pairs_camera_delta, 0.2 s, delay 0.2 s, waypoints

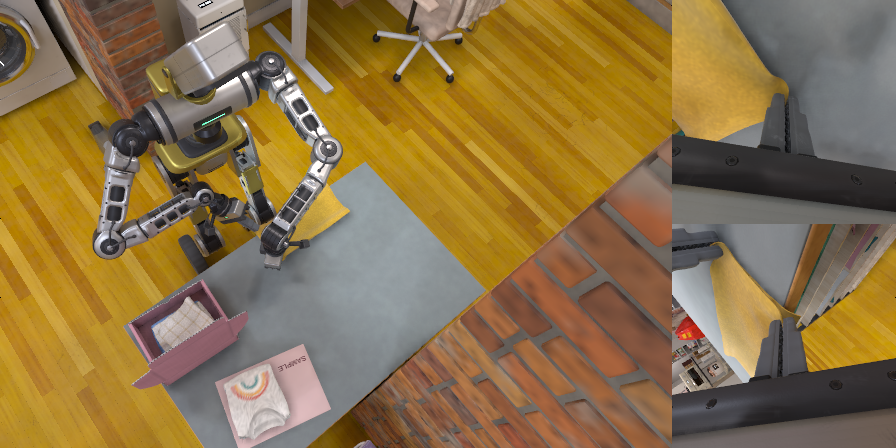R -260 10 1661, 63 47 61, -74 13 67, 1. L -184 109 1626, -7 35 93, -15 92 -36, 2. Base. Camera 1546, 8 -42 -90

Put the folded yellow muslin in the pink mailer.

R: rotation rx=+0.6 ry=-0.1 rz=+0.3 grip=+7 | L: position x=+1 y=+1 z=+1 rotation rx=+0.0 ry=+0.0 rz=-0.2 grip=-2 | base forward=+0 left=+0 turn_left=+0.0
